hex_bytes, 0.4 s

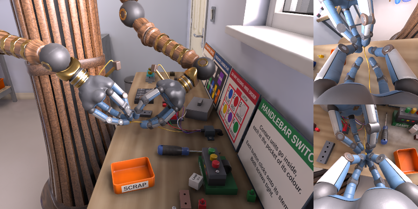R -107 356 659, 66 74 9, -42 47 -78, 6, tips 0 -12 179, 11 0 180, 1 13 180, -12 -1 181. L -58 371 672, -79 53 -32, -52 -29 80, 31, tips 0 24 179, 27 0 179, 0 -26 179, -27 0 179. Base. Camera 1275, -1 43 90, 100 1 0

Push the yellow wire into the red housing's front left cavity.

800800800800800800FFF8008008008008008008008008008008008007EB7F0831800800800EF380079C8027B580080280085980384D800803800800800
